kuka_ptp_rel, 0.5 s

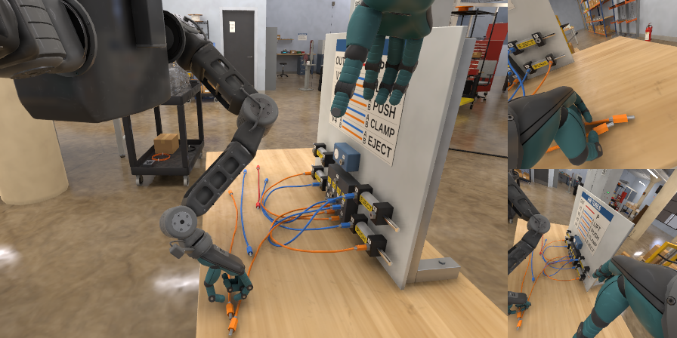R joints 107 62 -94 95 -53 75 148, 512 -243 513, -17 7 -98, 39 92 0, 96, tips 15 -12 123, 21 106 124, 4 106 125, -13 107 122. L joints 55 -7 -128 88 -163 85 -25, 297 -115 16, 10 -26 -96, -92 -38 0, 9, tips 17 -30 106, 18 -64 108, 6 -43 74, -10 -41 66. Torso joints 569. Base. Camera 478 -629 575, -22 90 -38, 97 24 0

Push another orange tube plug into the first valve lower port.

L: PTP_REL {A1 -1.77, A2 -0.99, A3 -0.79, A4 -3.67, A5 -0.47, A6 -1.56, A7 0.44}
